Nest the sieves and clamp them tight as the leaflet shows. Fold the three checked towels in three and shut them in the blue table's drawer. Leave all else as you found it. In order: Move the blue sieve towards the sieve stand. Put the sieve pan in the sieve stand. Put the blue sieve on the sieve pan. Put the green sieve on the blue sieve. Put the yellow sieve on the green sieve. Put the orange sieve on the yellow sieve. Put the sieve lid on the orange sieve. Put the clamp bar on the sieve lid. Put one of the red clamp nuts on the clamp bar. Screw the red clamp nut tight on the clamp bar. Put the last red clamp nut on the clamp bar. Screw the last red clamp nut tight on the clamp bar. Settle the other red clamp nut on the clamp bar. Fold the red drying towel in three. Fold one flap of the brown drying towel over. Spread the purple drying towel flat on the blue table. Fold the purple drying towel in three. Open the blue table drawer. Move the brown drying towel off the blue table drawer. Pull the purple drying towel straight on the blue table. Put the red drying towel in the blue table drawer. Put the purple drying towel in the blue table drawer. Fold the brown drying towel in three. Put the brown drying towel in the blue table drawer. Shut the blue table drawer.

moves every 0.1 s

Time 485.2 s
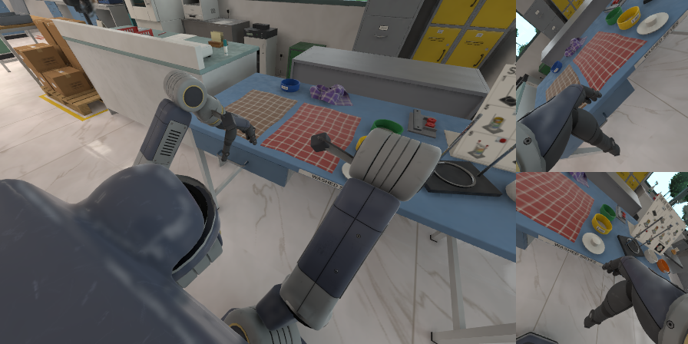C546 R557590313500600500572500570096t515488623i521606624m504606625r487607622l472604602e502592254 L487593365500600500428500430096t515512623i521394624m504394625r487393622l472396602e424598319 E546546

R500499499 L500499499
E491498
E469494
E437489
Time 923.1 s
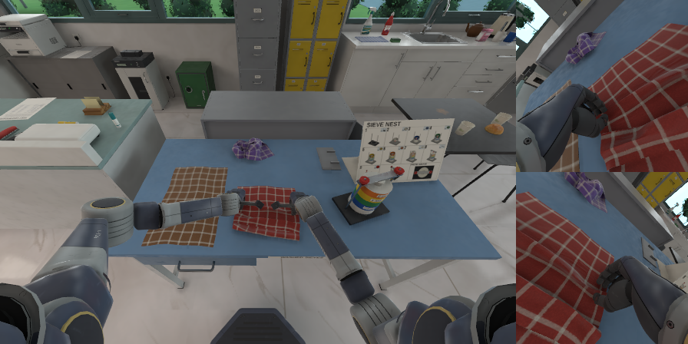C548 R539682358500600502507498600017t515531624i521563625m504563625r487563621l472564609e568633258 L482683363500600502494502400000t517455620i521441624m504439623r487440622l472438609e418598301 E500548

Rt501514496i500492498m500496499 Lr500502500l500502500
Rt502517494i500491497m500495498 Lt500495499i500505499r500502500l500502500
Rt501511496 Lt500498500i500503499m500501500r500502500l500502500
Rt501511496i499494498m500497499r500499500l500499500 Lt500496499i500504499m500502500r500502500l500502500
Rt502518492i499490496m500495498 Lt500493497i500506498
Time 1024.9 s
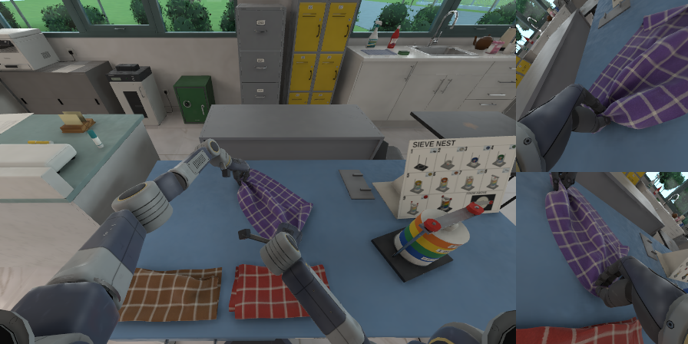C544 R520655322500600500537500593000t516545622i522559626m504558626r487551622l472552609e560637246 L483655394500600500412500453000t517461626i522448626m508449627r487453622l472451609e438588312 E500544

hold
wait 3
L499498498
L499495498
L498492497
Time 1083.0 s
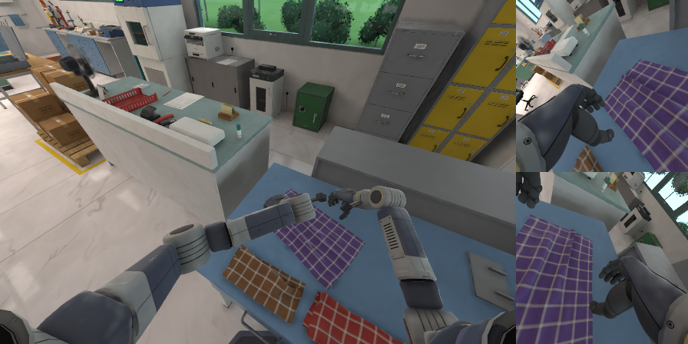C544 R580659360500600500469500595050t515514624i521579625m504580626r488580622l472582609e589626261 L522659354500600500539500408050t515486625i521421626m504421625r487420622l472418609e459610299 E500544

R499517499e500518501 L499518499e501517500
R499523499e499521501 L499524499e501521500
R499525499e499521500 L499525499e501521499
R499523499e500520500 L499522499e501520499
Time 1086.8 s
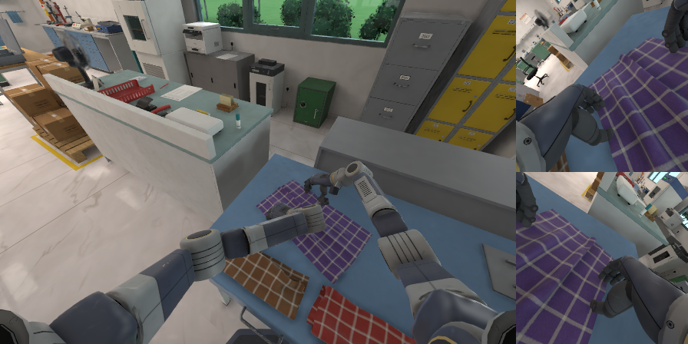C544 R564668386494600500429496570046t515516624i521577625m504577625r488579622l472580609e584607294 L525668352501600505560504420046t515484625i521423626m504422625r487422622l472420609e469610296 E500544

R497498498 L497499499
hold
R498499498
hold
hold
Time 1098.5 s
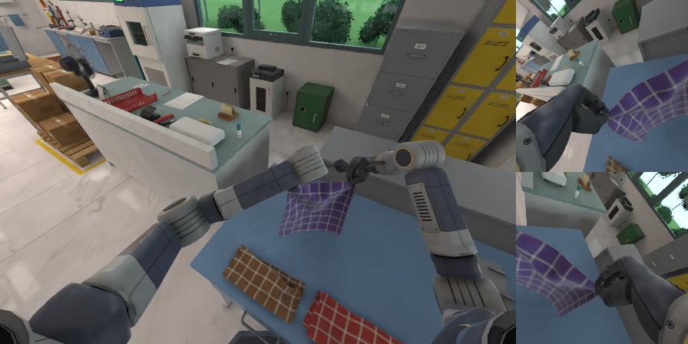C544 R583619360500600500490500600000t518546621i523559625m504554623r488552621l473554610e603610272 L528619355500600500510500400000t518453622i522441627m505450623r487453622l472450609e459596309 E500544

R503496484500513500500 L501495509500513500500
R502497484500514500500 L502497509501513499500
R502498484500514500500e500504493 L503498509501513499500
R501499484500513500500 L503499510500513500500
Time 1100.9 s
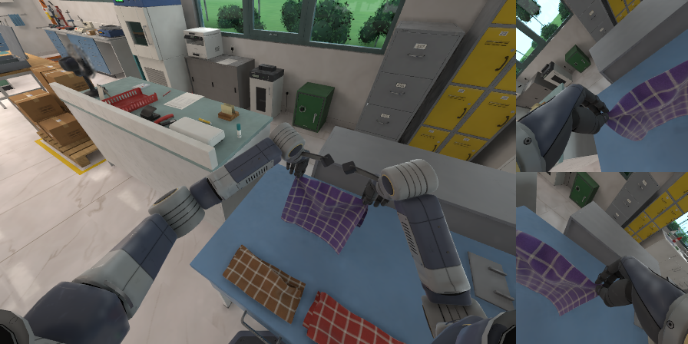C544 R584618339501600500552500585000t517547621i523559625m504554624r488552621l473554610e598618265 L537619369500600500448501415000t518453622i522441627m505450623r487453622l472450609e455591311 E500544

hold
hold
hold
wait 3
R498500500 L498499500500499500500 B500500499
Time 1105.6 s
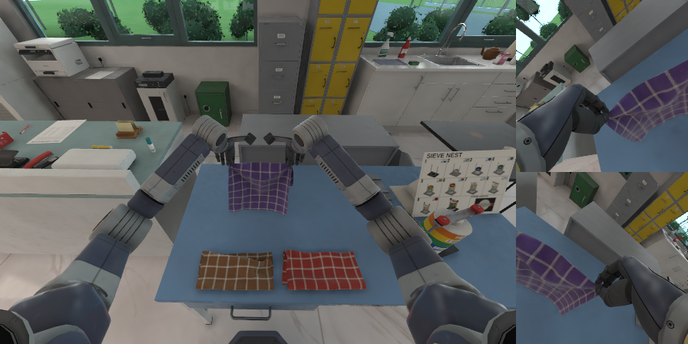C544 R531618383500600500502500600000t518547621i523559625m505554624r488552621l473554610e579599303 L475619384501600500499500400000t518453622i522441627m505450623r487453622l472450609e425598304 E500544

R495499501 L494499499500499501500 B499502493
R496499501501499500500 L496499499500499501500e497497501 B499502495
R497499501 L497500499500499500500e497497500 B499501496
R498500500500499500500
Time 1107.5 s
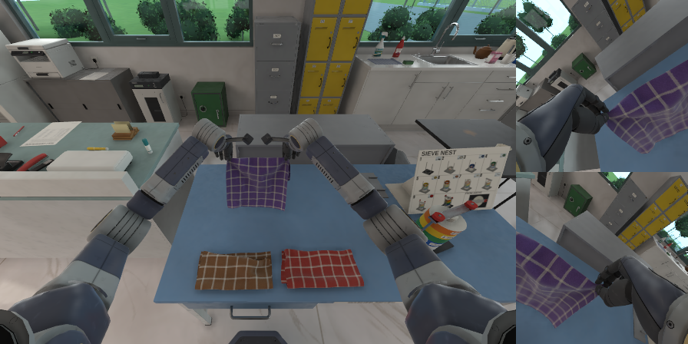C544 R529619394500599514500486599000t518547621i523559625m505554624r488552621l473554610e577599304 L473619394500599513500513401000t518453622i522441627m505450623r487453622l472450609e424598303 E500544

R501501534516500500500 L500500534516500500500
R501502533516500500500 L500501534516500500500
R501502530515500500500e495501501 L500502530515500500500e506501501
R500504523513500500500e496502500 L500504523513500500500e504502500
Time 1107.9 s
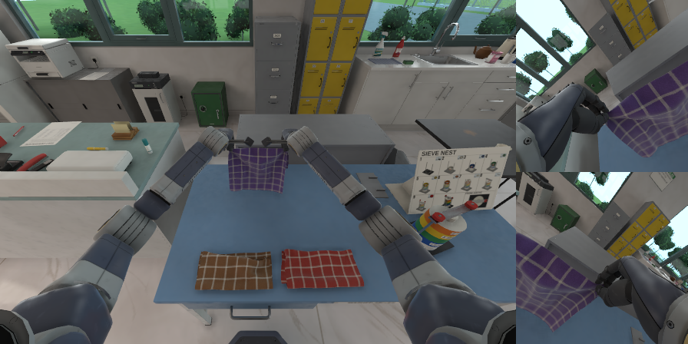C544 R529620407500595533500467595000t518547621i523559626m505554624r488552621l473554610e575600304 L473620407500595532500532405000t518453622i522441627m505450623r487453622l472450609e427599303 E500544

R500506515511500500500 L500506515511500500500
R500509505508501500500 L500509506508500500500
R500511497505501500500 L500510498506500500500
R500511489504500500500 L499511490
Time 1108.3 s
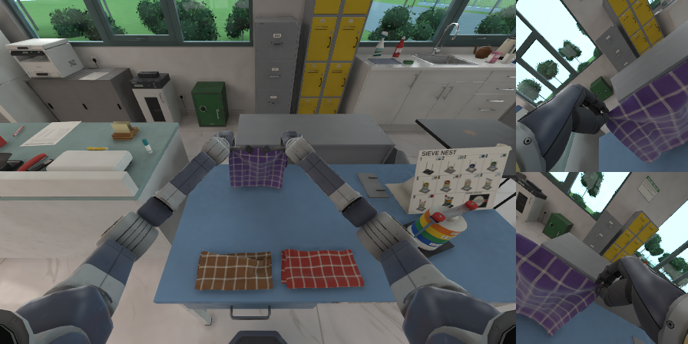C544 R529624411501590544500456590000t518547621i523559626m505554624r488552621l473554610e574603301 L473624411500590544500544410000t518453622i522441627m505450623r487453622l472450609e427603301 E500544

R501510483 L500511483502500500500
R501510478 L500510477502500500500
R500509474501500500500 L500509474
R500509471 L500508471501500500500
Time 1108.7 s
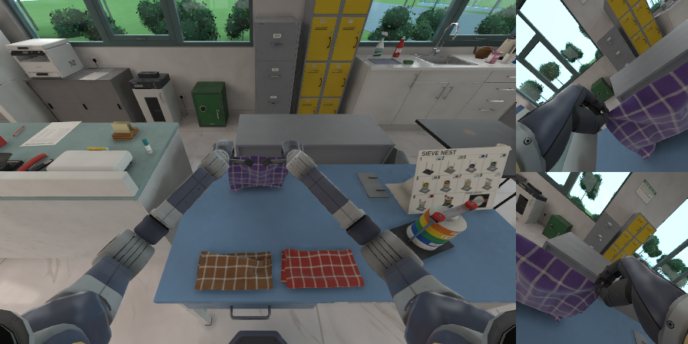C544 R530628403501589546500454589000t518547621i523559626m505554624r488552621l473554610e577611294 L473628403500589546500546411000t518453622i522441627m505450623r487453622l472450609e425611294 E500544

R500508470501500500500e507516480 L500508470e493516480
R500509470e506515480 L500509470e494515480
R500510471e504516478 L500510471500500500500e496516479
R500511471e501516477 L500511471e498516477
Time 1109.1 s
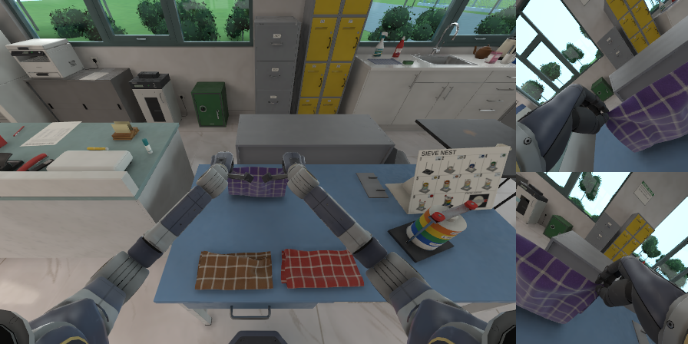C544 R530633389500588547500453588000t518547621i523559626m505554624r488552621l473554610e579619285 L473632389500588547500547412000t518453622i522441627m505450623r487453622l472450609e423618285 E500544

R499511471500500500500e500516476 L500511471
R499512471 L500512471
R500513472499500500500 L500512471499500500500
R501513472 L500513472
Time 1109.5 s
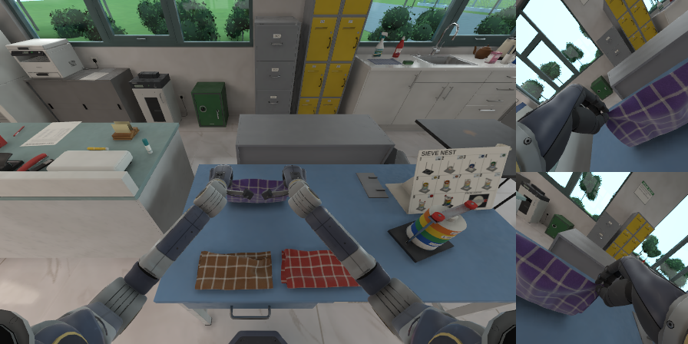C544 R529638377500589547500453589000t518547621i523559626m505554624r488552621l473554610e578626273 L473638377500588547500547412000t518453622i522441627m505450623r487453622l472450609e423626273 E500544

R500514473498500500500 L500514473498500500500
R500515473497500500500 L500515474497500500500
R500515474497500500500e494509475 L500516474497500500500e506509475
R500516474496500500500 L500516474497500500500
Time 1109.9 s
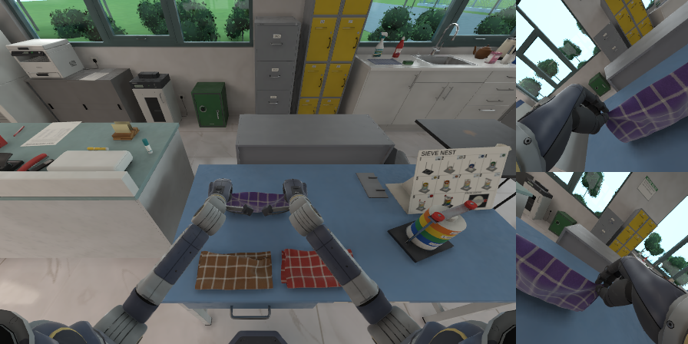C544 R529645366500590543500457590000t518547621i523559626m505554624r488552621l473554610e575632260 L473645366500590543500543410000t518453622i522441627m505450623r487453622l472450609e426632261 E500544

R500516474496500500500 L500516474496500500500
R500517475495500500500 L500517475494500500500
R500517476494500500500 L499518475493500501500
R500518476493500500500 L499518476493500500500
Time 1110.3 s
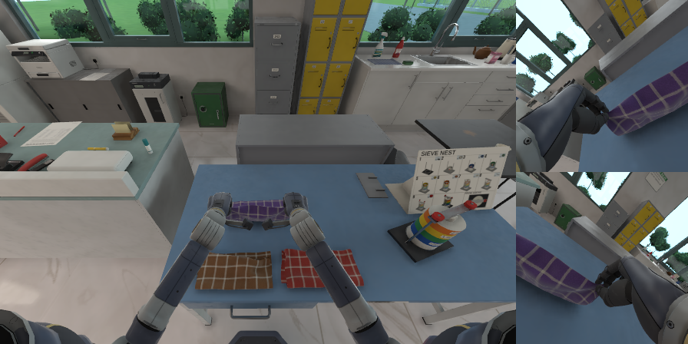C544 R530653355500593536501464593000t518547621i523559626m505554624r488552621l473554610e568636248 L472653355500594535500535406000t518453622i522441627m505450623r487453622l472450609e434636248 E500544

R500518477492500500500l500499500 L500518477493500500500
R500516479492500500500 L500516479493500500500
R500514481494500500500e460500477 L500514482493500500500e551500475
R500510486496500500500e469498483 L501510486495500500500
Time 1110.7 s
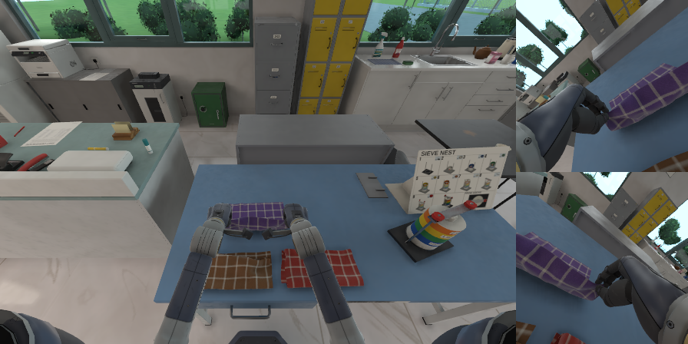C544 R529660347500597526501474597000t518547621i523559626m505554624r488552621l473553610e552637236 L472660347501597526500526403000t518453622i522441627m505450623r487453622l472450609e453637236 E500544

R500507491497499499500e484498492 L500506491497501501500
R501503496498500499500 L499502496
L499501498
hold
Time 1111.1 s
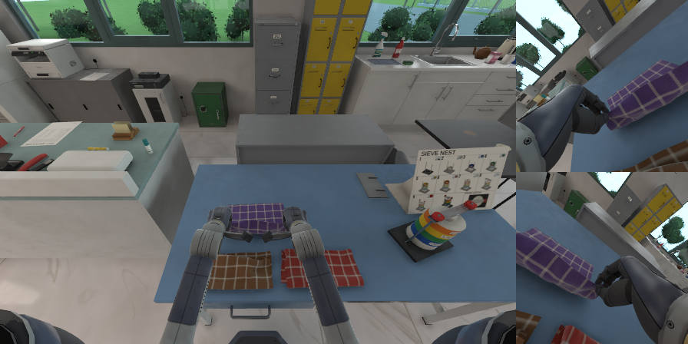C544 R529661345501597524500476597000t518547621i523559626m505554624r488552621l473553610e548637234 L472661346500597524500524403000t518453622i522441627m505450623r487453622l472450609e458636233 E500544

hold
hold
hold
R501499500 L501499499
hold
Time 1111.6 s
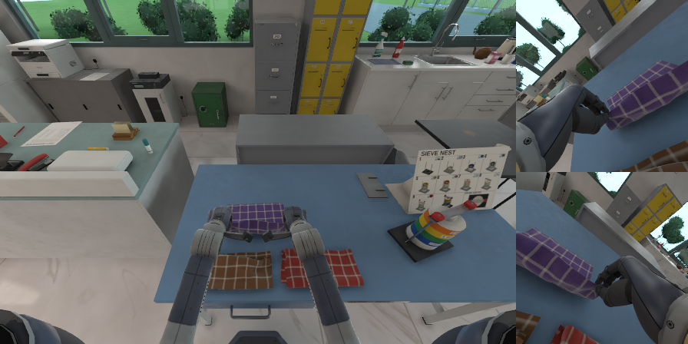C544 R529661346501597524500476597000t518547621i523559626m505554624r488552621l473553610e548637234 L473661346500597524500524403000t518453622i522441627m505450623r487453622l472450609e458636233 E500544

hold
hold
hold
R500499496 L500499497
R500499493 L500499494
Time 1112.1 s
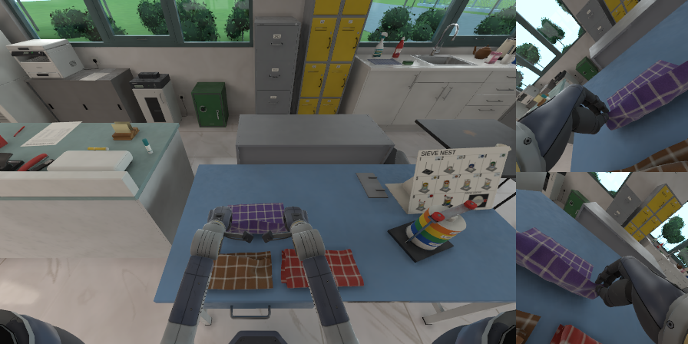C544 R530661345500597524500476597000t518547621i523559626m505554624r488552621l473553610e547636234 L473661345500597524500524403000t518453622i522441627m505450623r487453622l472450609e458636233 E500544

R500499488 L500499488
R500499483501500500500 L500500483
R500499479 L500500479
R500500477500500500500 L500499477
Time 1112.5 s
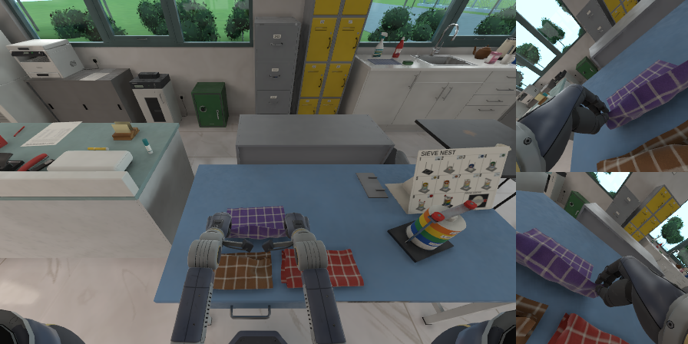C544 R530661338500597524500476597000t518547621i523559626m505554624r488552621l473553610e536633225 L473661338500597524500524403000t518453622i522441627m505450623r487453622l472450609e468633225 E500544

R500500479498500500500 L500500479499500500500
R500500483497500500500 L500500483498500500500
R500499491495500500500 L500499490495500500500
R499498500493500500500 L500499498493500500500
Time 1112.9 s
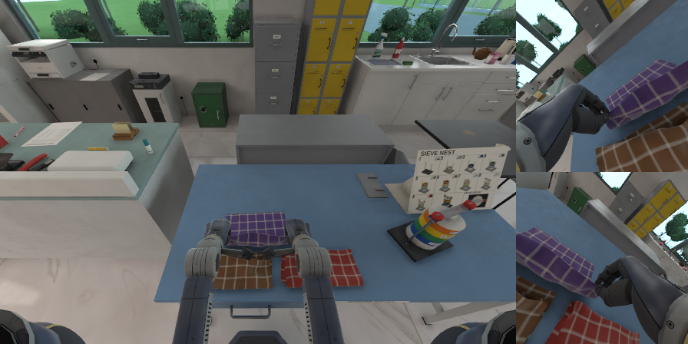C544 R529661332500598520500480598000t518547621i523559626m505554624r488552621l473553610e532630220 L473661332500598521499521402000t518453622i522441627m505450623r487453622l472450609e472630220 E500544

R499498509491500500500e519513528 L499499507492500500500
R498498515491500501500e540518541 L500498512490500500500
R500503512491500500500e568517546 L498503509490500500500e447518538
R501506507491499500500e585507549 L496506506491500500500e432511538
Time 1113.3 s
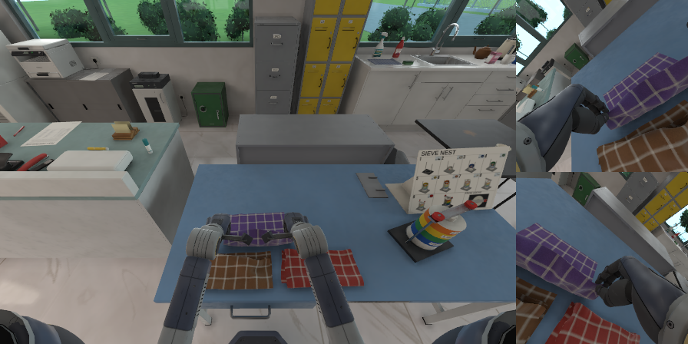C544 R529661336500600507500493600000t518547621i523559626m505554624r488552621l473553610e550637235 L472661335500600507500507400000t518453622i522441627m505450623r487453622l472450609e458636232 E500544

R501501508493500500500e577494553 L500499509494500500500e433503544
R500497510495500500500e550489547 L500496511495500500500e450497543
R500498512494500500500 L500497512494500499500
R499500516491500500500 L498501515491500500500
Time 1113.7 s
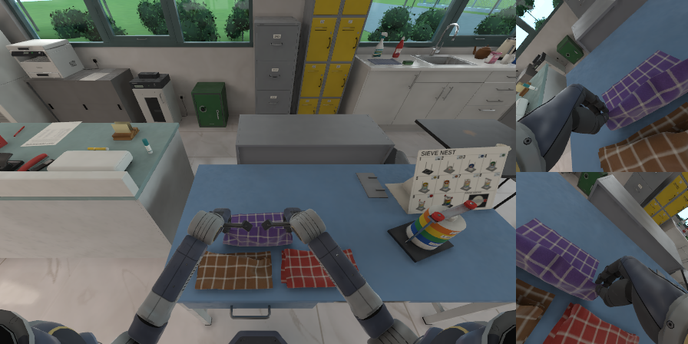C544 R529661341501600495500505600000t518547621i523559626m505554624r488552621l473553610e574634255 L472661340500600496500496400000t518453622i522441627m505450623r487453622l472450609e435636250 E500544

R498502522489500500500 L498503521488500500500
R499504525488500500500 L499504524487500500500
R499505525487500501500 L499505523487500500500
R499506522489500501500 L499507521489500500500
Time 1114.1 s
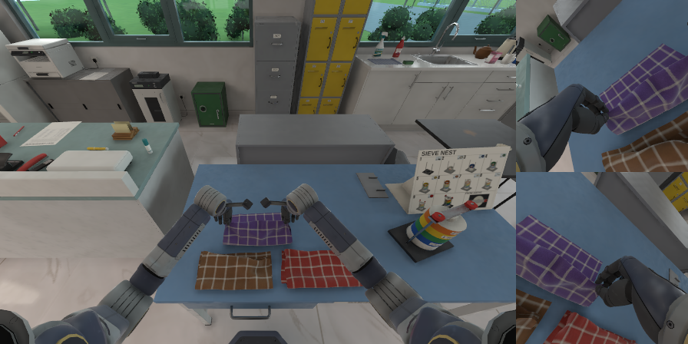C544 R529664351500597476500524597000t518547621i523559626m505554624r488552621l473553610e578625275 L471664349500597476500476403000t518453622i522441627m505450623r487453622l472450609e427628272 E500544

R499508521491500500500 L499508520491500500500
R500510520492500500500 L499510519492500499500
R499510520493500500500 L499511519493500499500
R499511519494500500500 L499512518494500500500
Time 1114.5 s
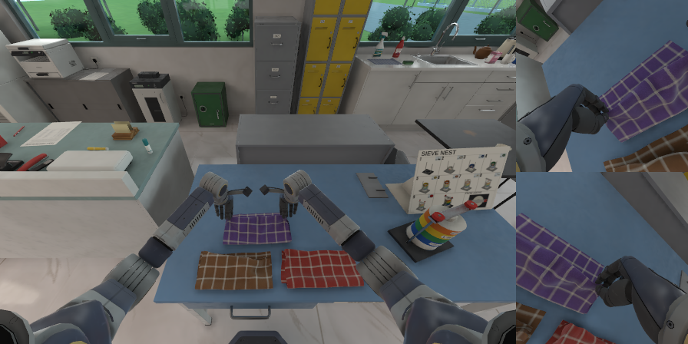C544 R528668360500593464500536593000t518547621i523559626m505554624r488552621l473553610e574618288 L471668358500593464500464407000t518453622i522441627m505450623r487453622l472450609e428621284 E500544

R499512518495500500500 L499512517495500500500
R500513517496500500500 L499513516495500500500
R500513516497501500500 L499513514496500500500
R500513514498501500500 L499513513498500500500
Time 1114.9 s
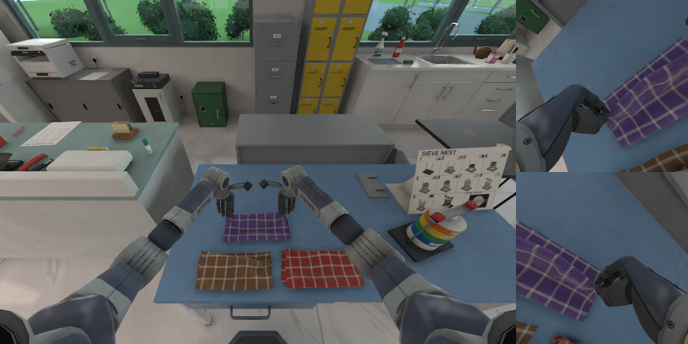C544 R528674367500591458501542591000t518547621i523559626m505554624r488552621l473553610e569613296 L471674365500590457500457410000t518453622i522441627m505450623r487453622l472450609e432615292 E500544

R499513513498500500500 L499513512499500500500
R500513511 L500513510
R500513509500500500500 L500513508500500500500
R501512507 L499511506
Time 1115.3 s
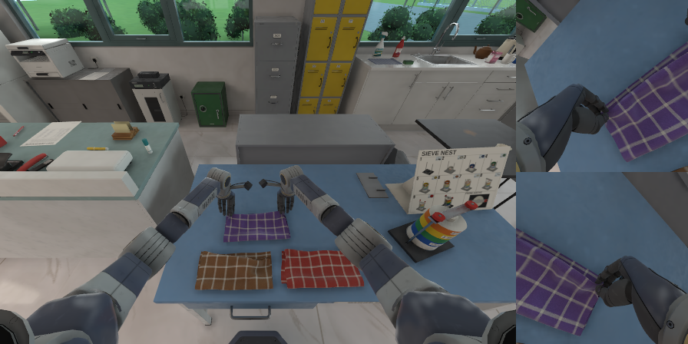C544 R528680372500590456501544590000t518547621i523559626m505554624r488552621l473553610e562609301 L471680369500590456500456410000t518453622i522441627m505450623r487453622l472450609e437612297 E500544

R500510505 L500509504
R500507503 L500507503
R500504501 L500504502
hold
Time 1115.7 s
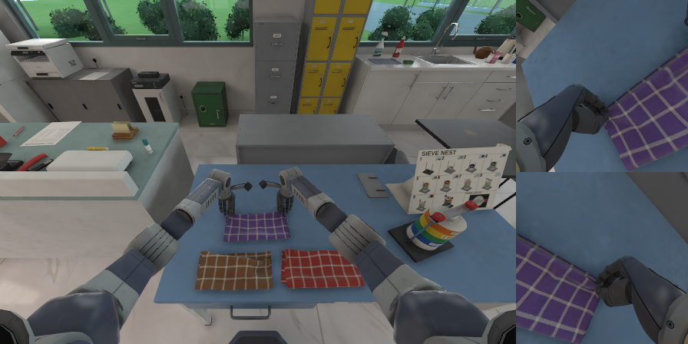C544 R527683374500590456501544590000t518547621i523559626m505554624r488552621l473553610e559607302 L471683371500590456500456410000t518453622i522441627m505450623r487453622l472450609e439611298 E500544

hold
hold
hold
hold
R501499498
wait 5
Rt502526486i497479492m500493497l500501500 L500499499t502474484i498527488r500499500
Rt500514494i497486495m500497499r500503500l500503500 Lt500486493i498518493m500501499r500495500l500496500
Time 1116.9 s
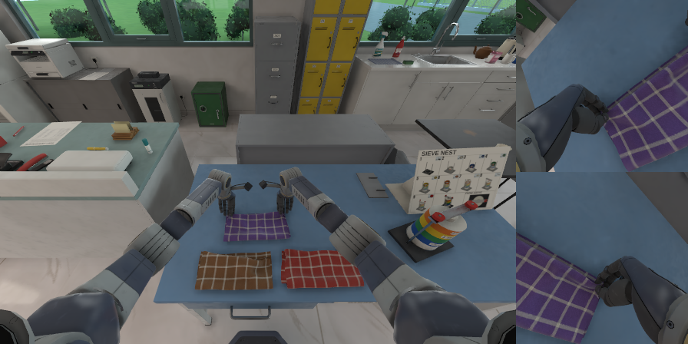C544 R528683374500590456501544590000t518547622i524559626m505554624r488552621l473554610e559607302 L471683371500590456500456410000t518453622i521440627m505450623r488452622l472450609e439611298 E500544

Rt498497501i497495499m499502501r500506500l500505500 Lt498503501i500507497m499495501r500492500l500493500
Rt497489502i497499499m499504501r500506500l500505500 Lt497511503i500502498m499492502r500492500l500491500
Rt497488503m500505501l500504500 Lt497513503m500492502r500494500l500494500
Rt498489502 Lt497511503m500494502l500496500
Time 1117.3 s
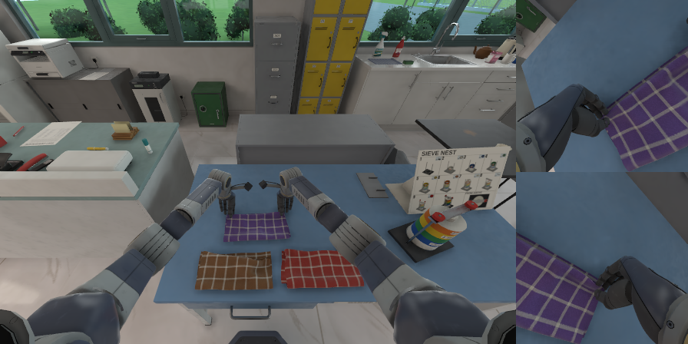C544 R528683374500590456501544590006t515536624i521557625m504558625r488558621l473559609e559607302 L471683371500590456500456410006t515464624i521443625m504442625r488443622l472441609e439611298 E500544

Ri500504500m500504500r500504500l500505500 Lt499507501i500496500m500495501r500495500l500495500
L500499499t500503500m500497500
R500499499t500497500i500505500m500505500r500505500l500506500 Lt501503499i500495500m500496499r500494500l500495500
hold
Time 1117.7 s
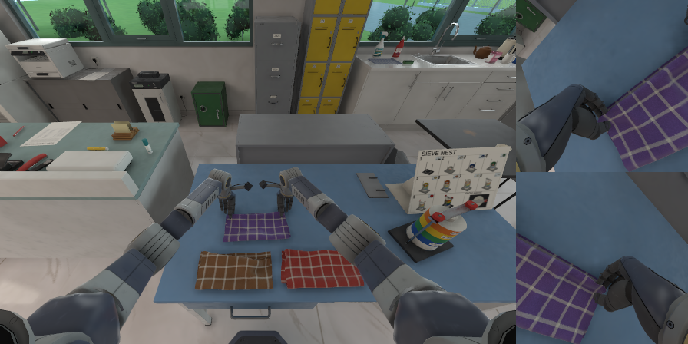C544 R528683374500590456501544590016t515531624i521562625m504563625r488563621l473565610e559607302 L471683371500590456500456410016t515469624i521438625m504437625r487437622l472435609e439611299 E500544

R500498499501500500500t500495500i500505500m500505500r500505500l500505500 L500498499501500500500t500504500i500495500m500496500r500495500l500495500
Rm500503500
R501498498501500500500t500495500i500505500m500504500r500505500l500504500 L500498498501500500500t500505500i500495500m500496500r500496500l500495500
R500498498502500500500 L500498499502500500500r500497500
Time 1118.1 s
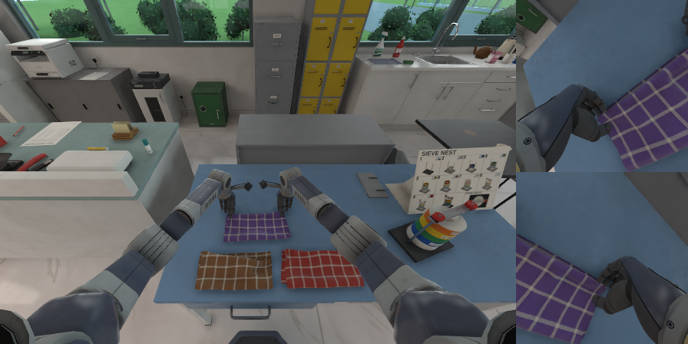C544 R528683374500591458501542591027t514526624i521568625m504568625r488568621l473570610e560608302 L471683371500591458500458409026t515474624i521432625m504433625r487432622l472430609e439611298 E500544

R500497498502500500500t501496500i500504500m500504500r500504500l500504500 L500497499502500500500t500504500i500496500m500496500r500496500l500496500
R500495499503500500500 L500495498503500500500t500503500
R501492499504500500500r500502500 L500492498504500500500i500498500m500497500r500498500e491502496
R500487497506500500500t500499500m500501500e515505494 L500487497506500500500r500499500
